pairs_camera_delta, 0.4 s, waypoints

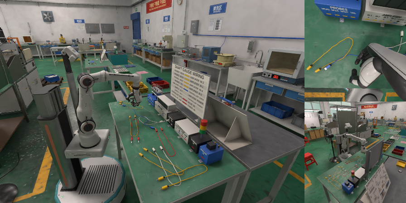R -219 17 1483, -70 54 46, 69 67 27, 9, tips 24 44 154, 25 89 157, 9 61 105, -14 57 94, -30 56 85. Base. Camera 1554, 0 -91 -42

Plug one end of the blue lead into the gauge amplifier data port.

position x=-25 y=-5 z=+36 rotation rx=+12.0 ry=-14.0 rz=-15.0 grip=-1 thumb thumb_x=+0 thumb_y=+0 thumb_z=+0 index index_x=+0 index_y=+0 index_z=-1 middle middle_x=+0 middle_y=+0 middle_z=+0 ring ring_x=+0 ring_y=+0 ring_z=+0 little little_x=+0 little_y=+0 little_z=+0 | base forward=+0 left=+0 turn_left=+0.0
